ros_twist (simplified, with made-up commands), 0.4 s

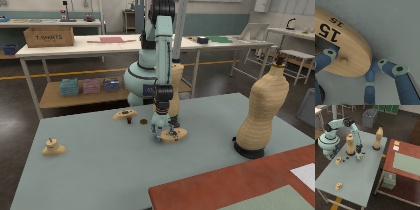R 452 -86 16, 0 -3 -100, 8 -100 3, 39, tips 0 -60 146, 7 9 144, -6 9 143. Base. Camera 1167 -352 635, -82 28 -49, 31 95 3

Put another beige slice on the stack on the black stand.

twist: {linear: {x: 0.004, y: 0.004, z: 0.032}, angular: {x: 0.02, y: 0.01, z: 0.07}}
gripper: {position: 0.024}
thumb: {thumb_x: 0.000, thumb_y: 0.000, thumb_z: 0.000}
index: {index_x: 0.005, index_y: -0.003, index_z: 0.002}
middle: {middle_x: -0.005, middle_y: -0.003, middle_z: 0.003}
cmd_vel: {linear: {x: 0.000, y: 0.000}, angular: {z: 0.000}}
